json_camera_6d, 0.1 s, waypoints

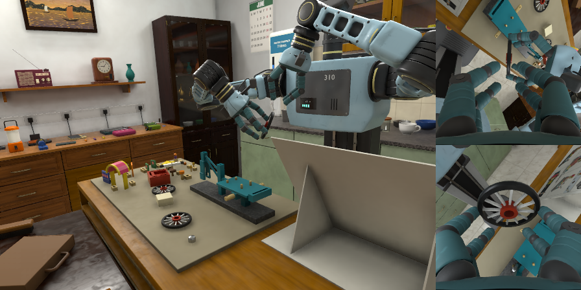R 129 -52 844, 72 68 13, -24 42 -88, 81, tips 19 -48 131, 19 50 131, -19 30 131, -19 -30 131. L 178 -138 798, -31 87 39, -94 -35 3, 22, tips 19 19 131, 19 -19 131, -19 -19 131, -19 19 131. Base. Camera 404, -6 -97 -23
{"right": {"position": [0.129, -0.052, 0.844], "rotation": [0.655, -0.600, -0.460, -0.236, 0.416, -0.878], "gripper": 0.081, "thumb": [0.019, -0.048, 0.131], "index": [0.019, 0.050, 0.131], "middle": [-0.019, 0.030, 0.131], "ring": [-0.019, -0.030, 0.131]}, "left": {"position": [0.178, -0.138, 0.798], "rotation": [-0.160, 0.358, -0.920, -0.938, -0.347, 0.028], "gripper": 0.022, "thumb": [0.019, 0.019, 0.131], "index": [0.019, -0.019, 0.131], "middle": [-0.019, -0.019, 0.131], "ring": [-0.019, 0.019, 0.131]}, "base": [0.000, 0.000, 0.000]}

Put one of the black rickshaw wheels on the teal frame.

{"right": {"position": [0.134, -0.061, 0.837], "rotation": [0.663, -0.628, -0.407, -0.195, 0.380, -0.904], "gripper": 0.067, "thumb": [0.019, -0.037, 0.131], "index": [0.019, 0.033, 0.131], "middle": [-0.019, 0.030, 0.131], "ring": [-0.019, -0.030, 0.131]}, "left": {"position": [0.178, -0.138, 0.798], "rotation": [-0.161, 0.358, -0.920, -0.938, -0.347, 0.029], "gripper": 0.022, "thumb": [0.019, 0.019, 0.132], "index": [0.019, -0.019, 0.131], "middle": [-0.019, -0.019, 0.131], "ring": [-0.019, 0.019, 0.131]}, "base": [0.000, 0.000, 0.000]}
